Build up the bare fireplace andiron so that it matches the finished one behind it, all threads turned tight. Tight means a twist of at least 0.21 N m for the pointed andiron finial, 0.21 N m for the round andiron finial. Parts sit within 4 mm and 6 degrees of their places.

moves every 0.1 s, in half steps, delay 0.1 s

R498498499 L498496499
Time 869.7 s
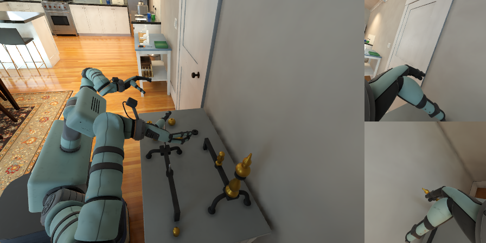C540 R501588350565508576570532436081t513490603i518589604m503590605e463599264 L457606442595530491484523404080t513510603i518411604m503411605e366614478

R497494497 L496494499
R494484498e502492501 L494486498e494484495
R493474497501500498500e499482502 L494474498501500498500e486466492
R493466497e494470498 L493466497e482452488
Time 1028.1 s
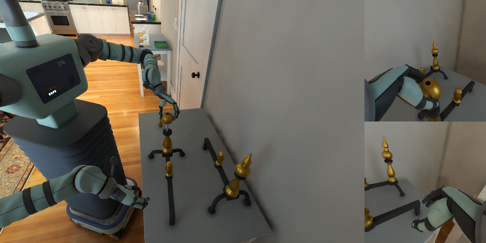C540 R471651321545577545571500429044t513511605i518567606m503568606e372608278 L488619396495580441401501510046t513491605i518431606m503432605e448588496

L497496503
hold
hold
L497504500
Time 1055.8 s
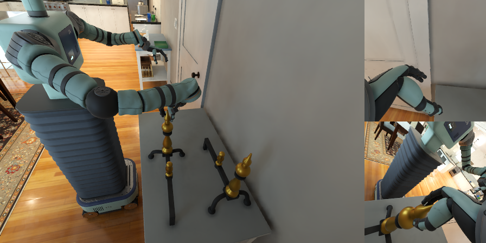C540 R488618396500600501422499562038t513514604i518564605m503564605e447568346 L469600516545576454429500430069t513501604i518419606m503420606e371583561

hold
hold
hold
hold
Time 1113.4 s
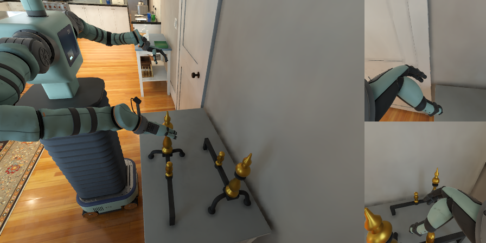C540 R489614368527574561591500459062t513503604i518577606m503577606e402556307 L469599516545576454429500430069t513501604i518419606m503420606e371583561

hold
hold
hold
hold
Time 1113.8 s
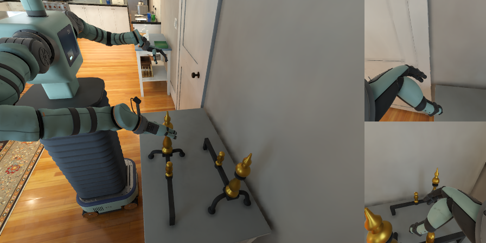C540 R489614368527574561591500459062t513503604i518577606m503577606e402556307 L468599516545576454429500430069t513501604i518419606m503420606e371583561

done
